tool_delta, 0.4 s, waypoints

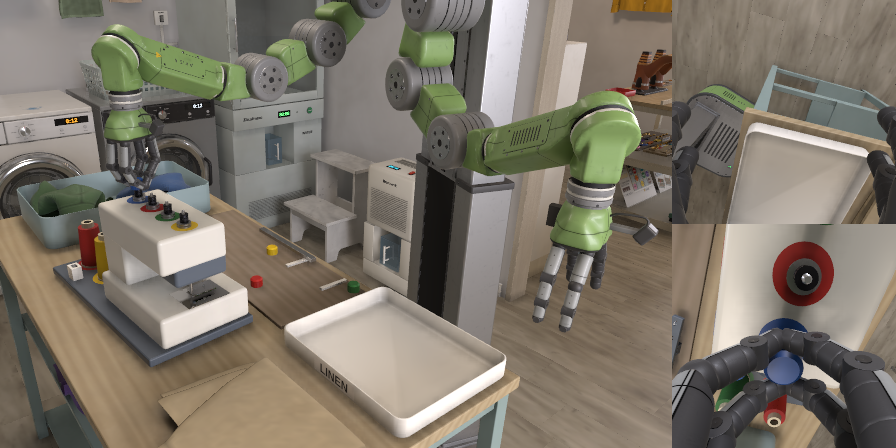R -393 379 1091, 0 100 1, -51 1 -86, 0, tips 19 -5 145, 18 3 145, -18 3 145, -18 -2 144. L 349 424 736, 0 100 0, -61 0 -79, 126, tips 18 74 147, 18 -74 147, -18 -74 147, -18 74 147. Base. Camera 1422, 1 39 92, 100 -1 0

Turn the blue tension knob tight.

R500499499500500604500t500508496i500488494m500488494r500511494 L500500500500500500500 B500500500
